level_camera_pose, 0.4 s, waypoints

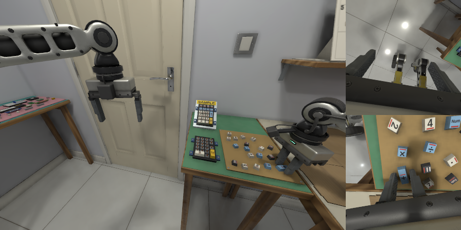R 376 339 257, 0 100 0, -2 0 100, 26. L -165 183 316, 0 100 0, 100 0 0, 110. Base. Camera 355, 0 48 88, 100 0 0
R594585314500600500498500600026 L459546329500600500600500500110 B500500500

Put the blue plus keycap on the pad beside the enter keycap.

R594585314500600500498500600000
